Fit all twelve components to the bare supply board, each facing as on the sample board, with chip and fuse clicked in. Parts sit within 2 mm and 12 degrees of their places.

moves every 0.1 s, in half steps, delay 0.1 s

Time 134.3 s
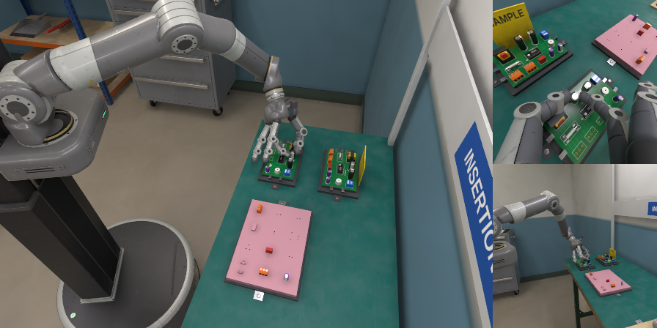C546 R530686443528571435411493454012t500481676i530615666m500517677r470624657e459576432

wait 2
R499504498
R499500498
R499496498
R497494499
hold
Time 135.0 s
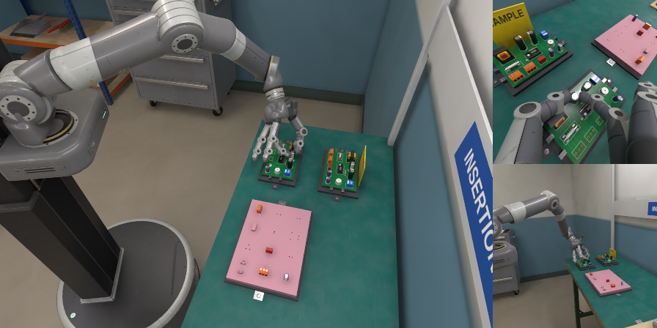C546 R530686443527571435411492454012t500481676i530615666m500517677r470624657e459575432

R500498500
hold
hold
hold
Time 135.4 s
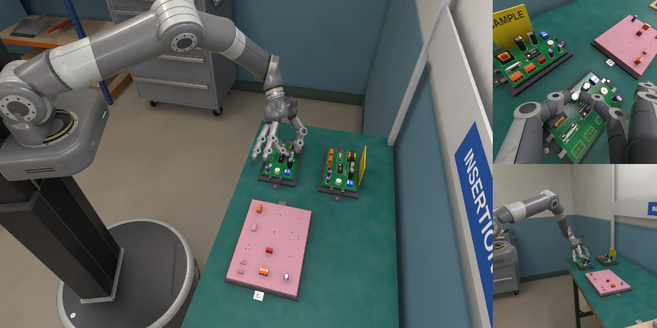C546 R530686443527571435411492454012t500481676i530615666m500517677r470624657e458575432

R502500499502512499500
R503500501504522498500
R503502501502516499500
R500502500
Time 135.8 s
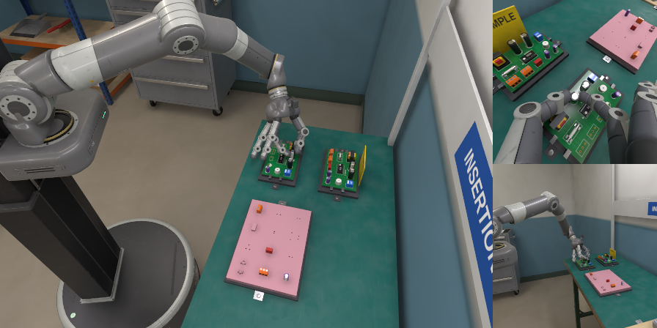C546 R530686443521572434407494463012t500481676i530615666m500517677r470624657e459577433

R500504500
R500506500
R500508500
R500506500
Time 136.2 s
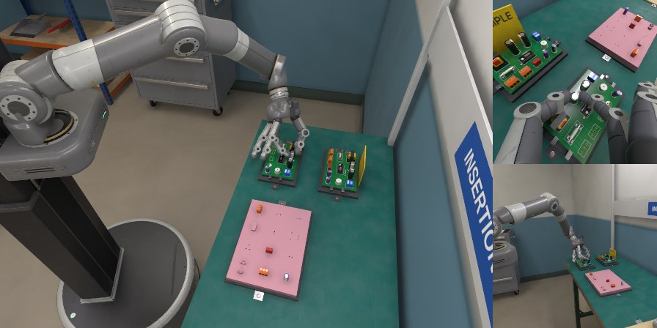C546 R530687443521572433407494464012t500481676i530615666m500517677r470624657e459578434

R500504500
hold
hold
Rt500507498i500502499m500490496r500501499
Rt500502499i500501499m500496499
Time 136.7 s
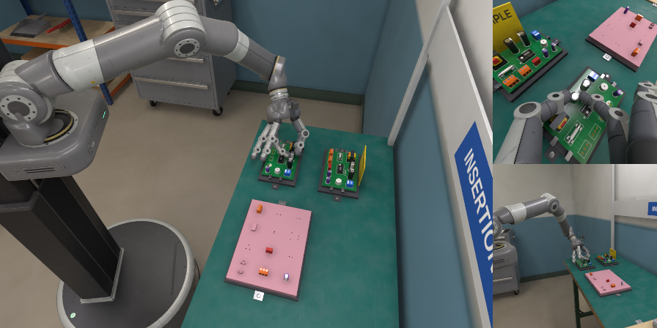C546 R530687443521572433407494464012t500481676i530615666m500517677r470624657e459579434

Rt500499500i500500499m500501500r500499500
Rt500498500i500499500m500502500r500499501
Rt500497500i500497503m500503500
Rt500497500i500498502
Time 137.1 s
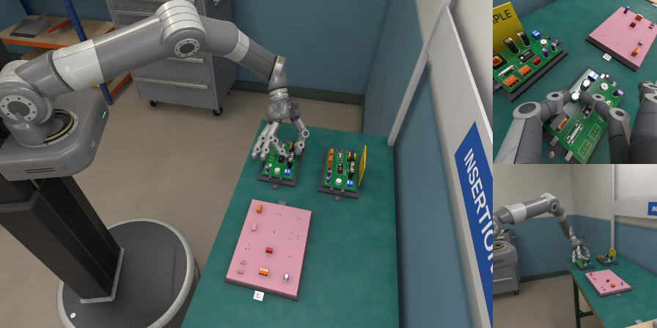C546 R530687443521572433407494464016t500480676i530614665m500519678r470624657e459579434

Rm500502500
Rt500497500i500506495
Rt500498500i500509493m500501500
Ri500510492m500501500r500501499
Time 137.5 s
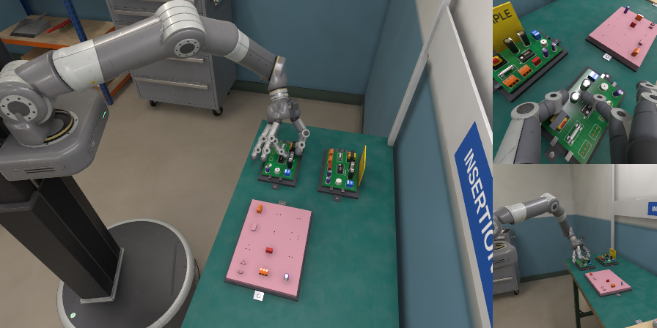C546 R530687443521572433407494464021t500477676i530613666m500521678r470624657e459579434

R499498498i500507494
R499488498
R500478500e499488494
R500472500e499486494
